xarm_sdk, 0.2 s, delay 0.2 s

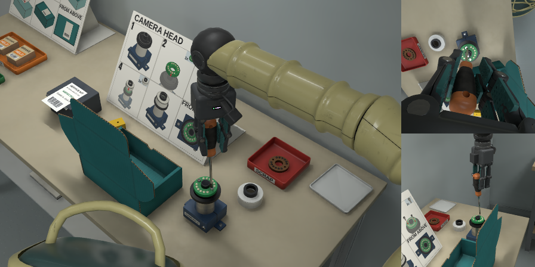R 592 181 1071, 0 0 -100, -74 67 0, 31. Camera -58 -207 1832, 60 39 -70, 54 -84 1
arm.set_servo_cartesian([592.2, 181.5, 1070.7, 180.0, -0.1, -132.4])
arm.set_gripper_position(231)

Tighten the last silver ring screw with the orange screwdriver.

arm.set_servo_cartesian([591.2, 179.7, 1070.8, 179.9, -0.3, -79.7])
arm.set_gripper_position(171)
